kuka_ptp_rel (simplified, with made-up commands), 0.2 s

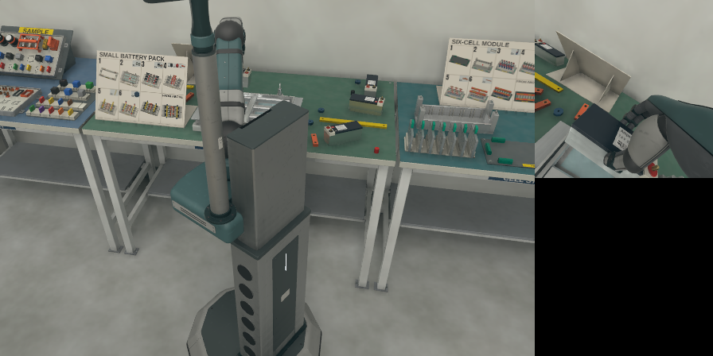R joints 49 46 72 24 20, 555 -532 1039, 19 10 -98, 43 -90 -1, 49, tips 16 15 125, 21 78 126, 4 79 126. Torso joints 683. Base. Camera -779 809 1947, 51 -59 -63, -77 -64 -1

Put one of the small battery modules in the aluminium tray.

PTP_REL {A1 -0.27, A2 1.66, A3 3.02, A4 -4.86, A5 -0.44}
GRIP(33.8)
